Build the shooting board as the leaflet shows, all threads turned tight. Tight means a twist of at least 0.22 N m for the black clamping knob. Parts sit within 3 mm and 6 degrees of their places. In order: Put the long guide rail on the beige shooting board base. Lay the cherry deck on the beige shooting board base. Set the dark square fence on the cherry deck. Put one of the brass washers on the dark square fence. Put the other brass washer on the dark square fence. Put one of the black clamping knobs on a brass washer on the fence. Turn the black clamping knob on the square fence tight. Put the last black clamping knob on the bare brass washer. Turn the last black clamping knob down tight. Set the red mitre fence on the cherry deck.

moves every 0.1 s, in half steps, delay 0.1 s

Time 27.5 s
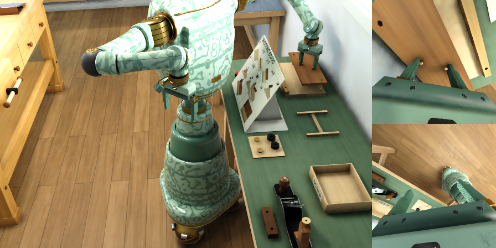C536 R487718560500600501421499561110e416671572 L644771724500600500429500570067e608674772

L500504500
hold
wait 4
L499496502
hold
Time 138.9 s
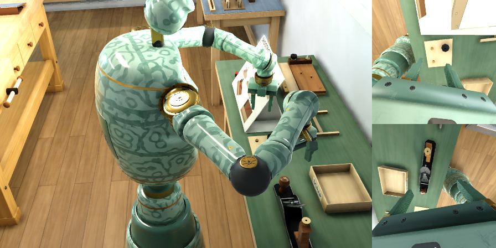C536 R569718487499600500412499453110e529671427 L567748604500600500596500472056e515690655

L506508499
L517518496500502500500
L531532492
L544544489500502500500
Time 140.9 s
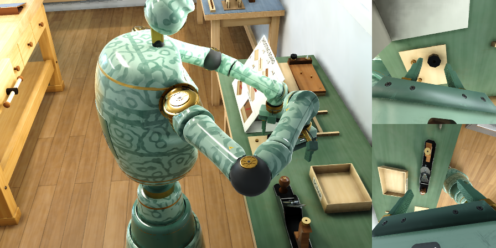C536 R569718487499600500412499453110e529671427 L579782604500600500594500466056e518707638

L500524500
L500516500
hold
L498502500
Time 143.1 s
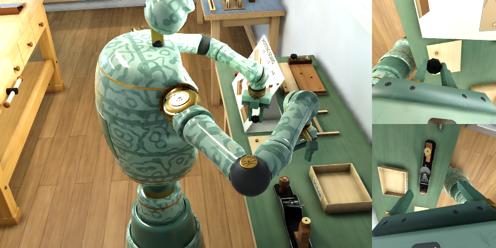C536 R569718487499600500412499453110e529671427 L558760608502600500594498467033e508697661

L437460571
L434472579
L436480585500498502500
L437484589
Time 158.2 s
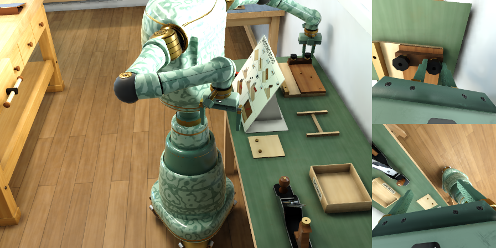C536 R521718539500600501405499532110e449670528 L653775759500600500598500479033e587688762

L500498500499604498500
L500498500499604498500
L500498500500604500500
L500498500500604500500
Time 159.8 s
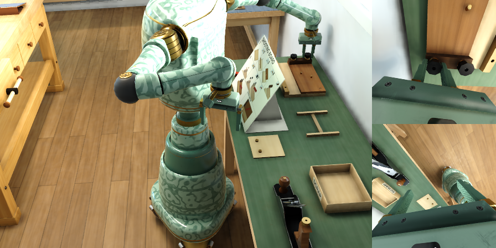C536 R521718539500600501405499532110e449671528 L653775759501600499405501531033e586690762

hold
hold
hold
L499498498500500500516
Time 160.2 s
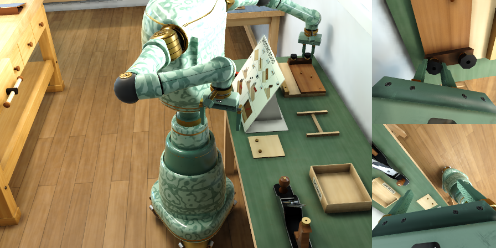C536 R521718539500600501405499532110e449671528 L653775759501600499408501539033e586691762

hold
L498500501500500503500
hold
L498500501500476500500
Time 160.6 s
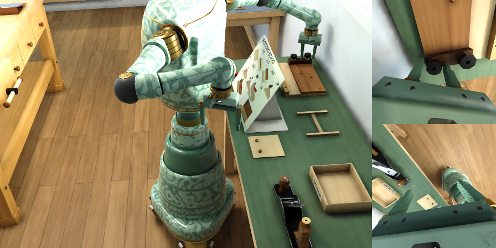C536 R521718539500600501405499532110e449671528 L653775759500600499408500540049e586691762

L498498501500434500500
L498498501500406500500
L499500498500398500500
L500500500500398500500e503492497
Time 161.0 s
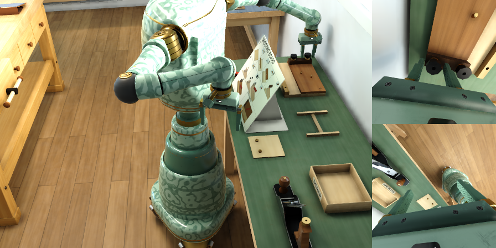C536 R521718539500600501405499532110e449671528 L653775759500600499402500479049e586690762

L500498500500398500500
L500498500500398500500
L497500500500398500500
L500500500500396500500
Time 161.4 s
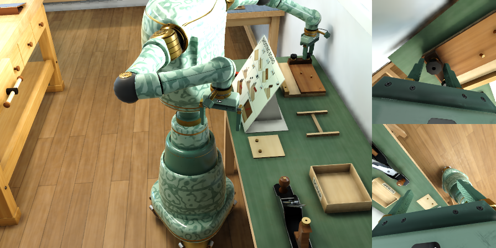C536 R521718539500600501405499532110e449670528 L653775759500600499445500416049e587689762

L500500500500396500500
L500500500500398500500
L498498501500398500500
L500498500498396501500
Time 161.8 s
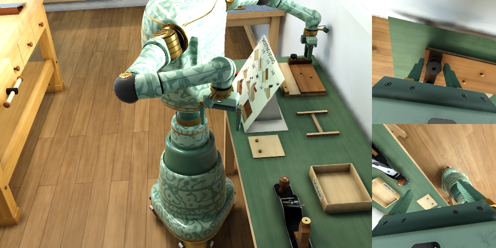C536 R521718539500600501405499532110e449670528 L653775759500600500511500401049e587689762

L500498500498398501500
L499500498500398500500e504492499
L498500501500396500500
L498498501500396500500
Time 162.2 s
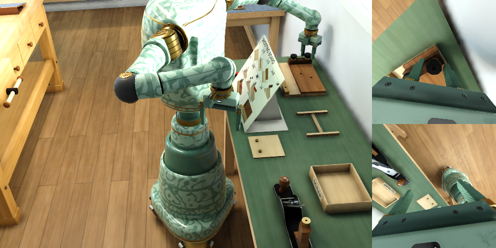C536 R521718539500600501405499532110e449670528 L653775759500600499584499446049e587688762

L500500500500398500500
L500500500500398500500
L499498498500398500500
L499498498500420500500
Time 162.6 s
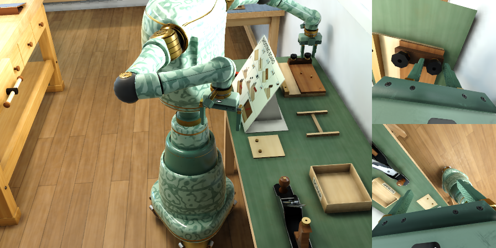C536 R521718539500600501405499532110e449670528 L653775759500600499599500511049e587688762

L500500500500462500500
L500500500500490500500
hold
L498498501500500500460
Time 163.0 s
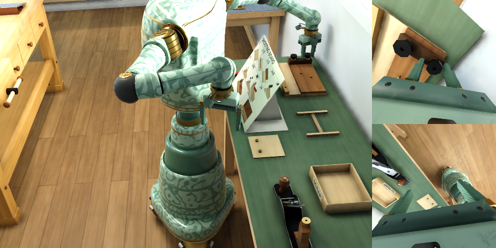C536 R521718539500600501405499532110e449670528 L653775759500600499593500538049e587688762

L498498501500502500460
L500500500500502500466
hold
L500500500500524500500
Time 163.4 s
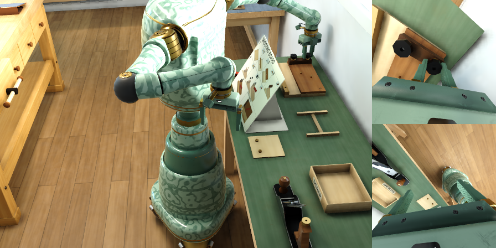C536 R521718539500600501405499532110e449670528 L653775759500600499593500537033e588688762

L500500500500564500500
L500500500500592500500
L500500500500602500500
L500498500500604500500e504496499
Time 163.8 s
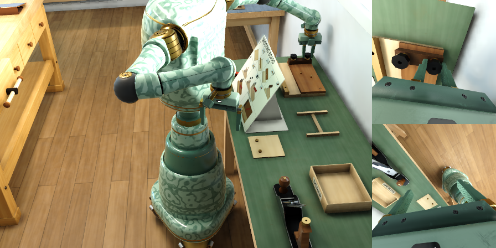C536 R521718539500600501405499532110e449670528 L653775759500600499599500486033e587688762

L500498500500604500500
L500498500500602500500
L500498500500602500500
L500498500500602500500
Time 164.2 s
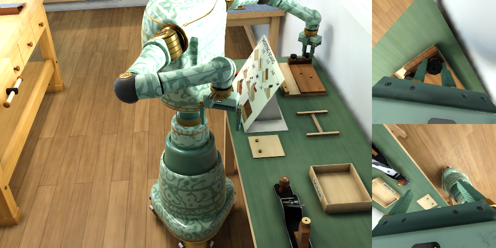C536 R521718539500600501405499532110e449671528 L653775759500600499560500420033e587688762

L500498500500602500500
L500498500500604500500
L500498500500604500500
L500498500499604498500
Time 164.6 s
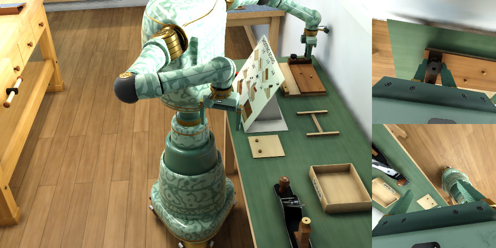C536 R521718539500600501405499532110e449671528 L653775759500600500486500401033e587689762

L500498500500602500500
L500498500500602500500
L500498500498602501500
L500498500498604501500e503496497
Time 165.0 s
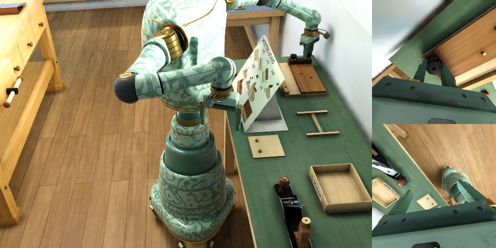C536 R521718539500600501405499532110e449671528 L653775759500600500415500448033e586690762

L500498500498604501500
L500498500498602501500
L497498500498604501500
L497498500498580501500
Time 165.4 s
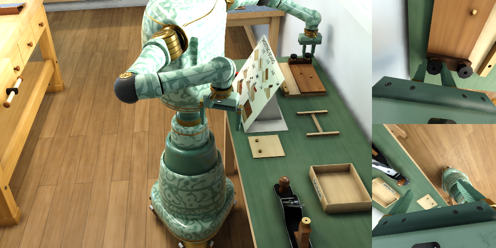C536 R521718539500600501405499532110e449671528 L653775759500600500403501524033e586690762

L497498500498538501500
hold
hold
L499498498500500500516
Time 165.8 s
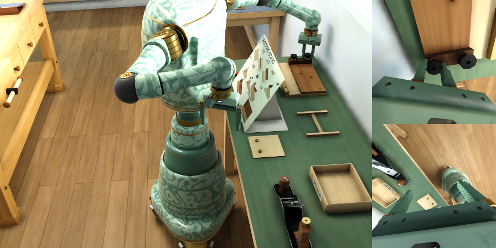C536 R521718539500600501405499532110e449671528 L653775759501600499408501540033e586690762

hold
hold
L498500501
L498500501498492501500
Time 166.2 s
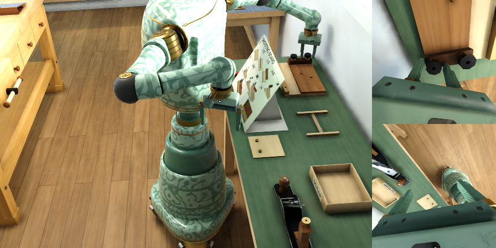C536 R521718539500600501405499532110e449671528 L653775759501600500408501540049e586690762

L500500500498456501500
L500500500500418500500
L500500500501400502500
L500498500501396502500
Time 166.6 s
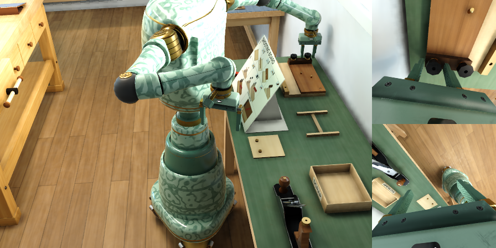C536 R521718539500600501405499532110e449671528 L653776759500600499400500498049e586690762

L499498498500398500500
L498498501500398500500
L498500501500396500500
L500500500500396500500e506492498
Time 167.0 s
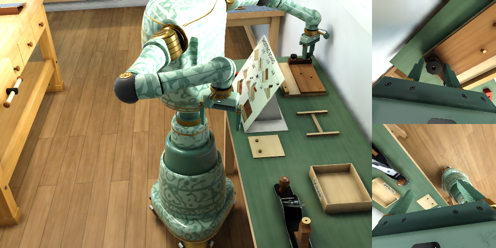C536 R521718539500600501405499532110e449671528 L653775759500600499438499421049e587690762

L500498500500398500500
L500498500500398500500
L497500500500396500500
L500500500500398500500
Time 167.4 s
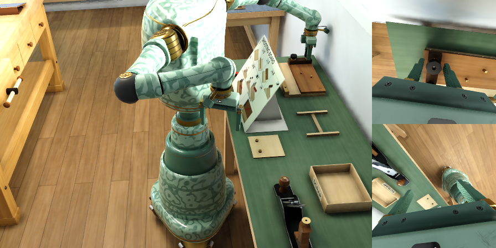C536 R521718539500600501405499532110e449671528 L653775759500600499502499400049e587689762

L500498500500398500500
L500500500500398500500
L498500501500398500500
L499500498500396500500
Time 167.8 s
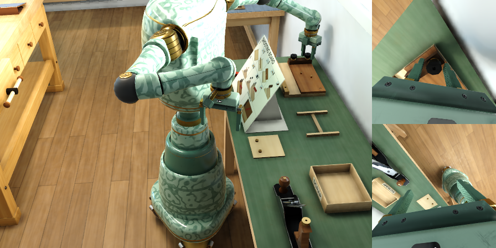C536 R521718539500600501405499532110e449671528 L653776759500600499572499430049e587689762

L500498500500396500500
L500498500500398500500
L500500500500398500500e503492497
L500500500500404500500
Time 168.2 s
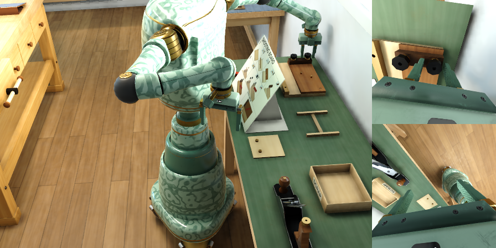C536 R521718539500600501405499532110e449671528 L653776759500600500599500511049e588688761

L500498500500440500500
hold
L498498501500498500500
L498500501500500500460
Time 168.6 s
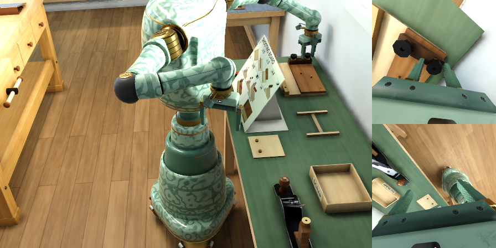C536 R521718539500600501405499532110e449671528 L653775759500600499593500537049e588688761

L499500498500500500460
L499498498500500500460
L499498498500502500490
L499498498500508500490
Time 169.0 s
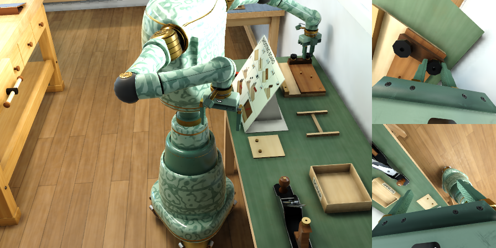C536 R521718539500600501405499532110e449671528 L653775759500600500593500537033e588687762

L499498498500544500490
L499498498500582500500
L499498498500600500500
L499498498500602500500
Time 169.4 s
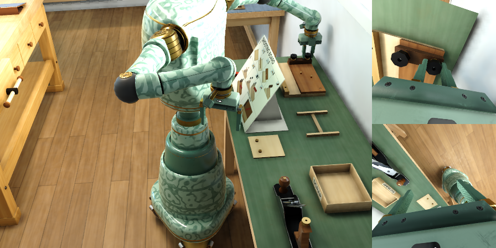C536 R521718539500600501405499532110e449671528 L653776759500600500599500486033e587688762

L499498498500602500500
L499498498498604501500
L499498498498604501500
L499498498499604498500e501494502
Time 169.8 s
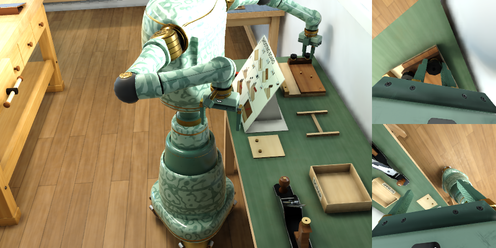C536 R521718539500600501405499532110e449671528 L653776759500600500561500421033e587689762

L499498498498604501500
L499498498498602501500
L497498500498602501500
L497498500498604501500
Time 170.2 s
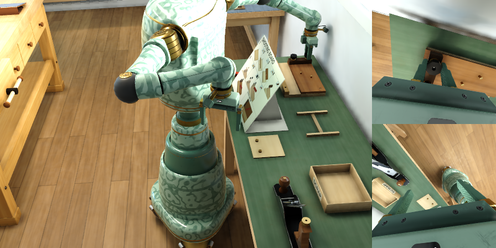C536 R521718539500600501405499532110e449671528 L653776759500600500497500400033e587689762

L497498500498602501500
L497498500500602500500
L497498500500602500500
L498498501498604501500
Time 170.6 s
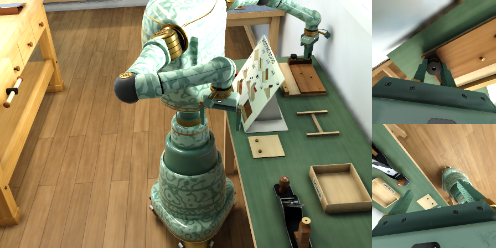C536 R521718539500600501405499532110e449671528 L653776759500600500421500439033e587690762

L498498501498602501500
L498498501500604500500
L498496501498604501500
L498496501498594501500
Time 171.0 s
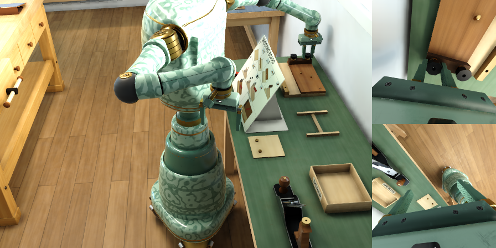C536 R521718539500600501405499532110e449671528 L653776759501600499400501504033e586691762

L498496501500558500500
L498496501500520500500
hold
hold
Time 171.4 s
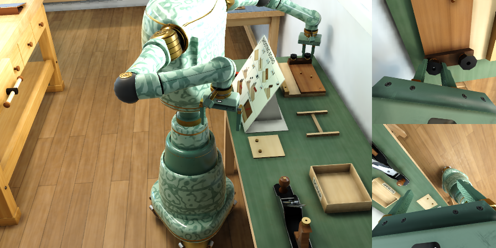C536 R521718539500600501405499532110e449671528 L653776759501600499408501538033e586691762

L500496500500500500516
L500498500
hold
hold
L500500500498494501500
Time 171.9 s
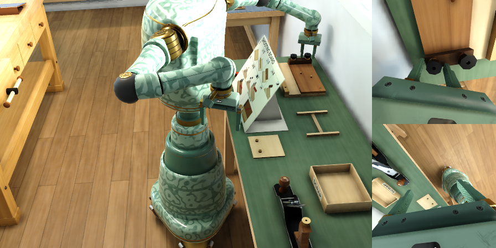C536 R521718539500600501405499532110e449671528 L653776759501600499408501538049e586691762

L498500501498456501500e503494497
L500500500501418502500
L500498500501400502500
L497500500500396500500
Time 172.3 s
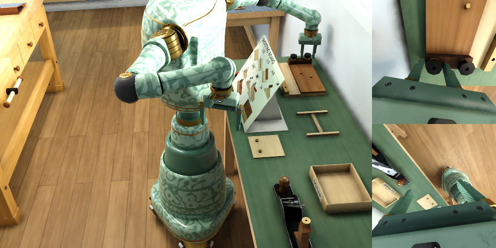C536 R521718539500600501405499532110e449671528 L653776759500600499400500498049e587690762

L498500501500396500500
L498498501500398500500
L500498500500398500500
L500500500500396500500
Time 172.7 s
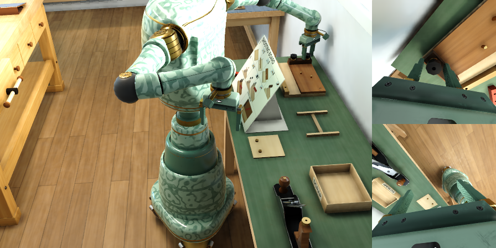C536 R521718539500600501405499532110e449671528 L653776759500600499424499435049e587690762

L499500498500398500500
L499498498501398502500e506492498
L500498500500398500500
L500498500500396500500
